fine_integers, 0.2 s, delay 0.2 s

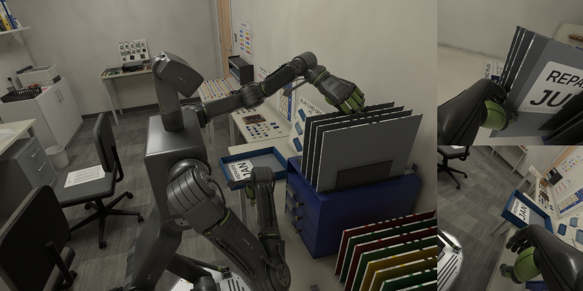R 261 36 113, 0 1 -100, 4 100 1, 32, tips 15 23 124, 21 70 126, 4 71 125, -13 71 122, -27 73 109. L 567 -62 468, 57 -16 -80, 2 98 -19, 5, tips 15 -37 125, 21 -57 125, 4 -57 125, -13 -58 122, -28 -57 110. Base. Camera 59 -716 834, 11 86 -50, 98 -19 -10
26083,3645,11287,-581,-31385,-151,3229,1496,2323,12440,2069,7038,12553,403,7066,12512,-1262,7134,12165,-2743,7322,10906,56742,-6243,46832,-510,25193,-2447,487,1521,-3683,12467,2089,-5679,12528,419,-5660,12494,-1279,-5808,12184,-2756,-5657,10967,0,0,0

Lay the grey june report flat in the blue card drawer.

26107,3652,11280,-581,-31379,-170,3210,1493,2327,12443,2069,7036,12555,399,7095,12517,-1265,7132,12168,-2731,7312,10904,56746,-6240,46813,-12,25296,-938,0,1522,-4157,12263,2093,-5309,12451,416,-5575,12517,-1219,-5745,12163,-2749,-5263,10962,-5,0,0
